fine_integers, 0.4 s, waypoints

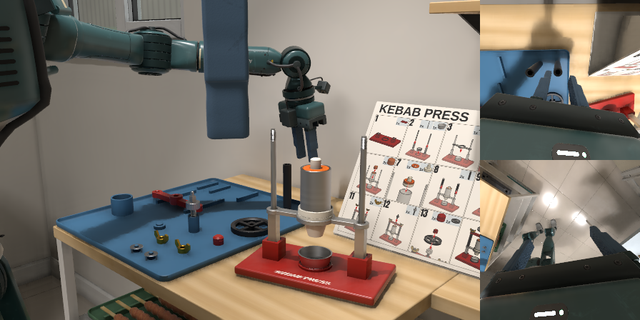R 378 -325 383, 0 0 -100, 0 -100 0, 110. L 557 511 149, 14 8 -99, 47 -88 0, 34. Base. Camera 376 -652 425, 3 97 -24, 100 -3 -2
37753,-32497,38299,31416,-21,15,11000,55672,51054,14869,-29972,-7479,-2477,3360,0,0,0

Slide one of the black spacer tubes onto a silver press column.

37756,-32513,38289,31414,-21,8,11000,55885,51658,10120,-30004,-7335,-2494,3360,-1,-3,-2
